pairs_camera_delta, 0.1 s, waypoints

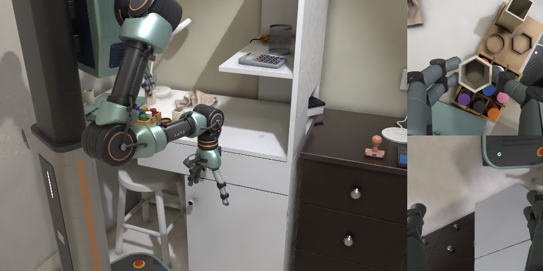R 15 164 1284, 2 90 43, -64 -32 70, 126, tips 0 -75 146, 12 74 147, -12 74 147. L -219 -187 1750, 39 84 38, 0 42 -91, 35, tips 0 27 145, 12 -26 146, -12 -25 146. Base. Camera 1462, -2 -90 -43

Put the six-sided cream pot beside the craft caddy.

R: position x=+0 y=+0 z=+0 | L: position x=+47 y=+59 z=-72 rotation rx=+0.7 ry=-2.2 rz=-2.9 grip=-14 thumb thumb_x=+0 thumb_y=-13 thumb_z=-4 index index_x=+0 index_y=+8 index_z=-3 middle middle_x=+0 middle_y=+11 middle_z=-3 | base forward=-1 left=+0 turn_left=+0.0
